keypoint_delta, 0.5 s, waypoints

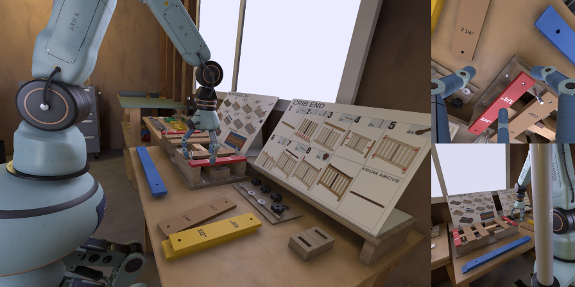R -22 217 609, 0 100 2, -56 -1 83, 91, tips 0 -54 147, 47 27 147, -46 27 147. Base. Camera 340, 2 28 96, 100 -8 0

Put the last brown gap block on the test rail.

R500596378512498499490501493t500500500i500500500m500500500
